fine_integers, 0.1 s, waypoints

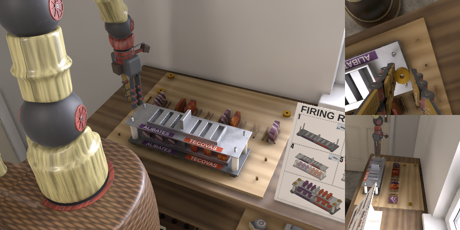R 474 122 173, 0 0 -100, 34 94 0, 27. Base. Camera -388 -516 956, 67 38 -63, 44 -90 -8
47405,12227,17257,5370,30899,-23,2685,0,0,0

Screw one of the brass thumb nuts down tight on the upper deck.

43911,11634,15457,312,31412,44,76,68,-35,0
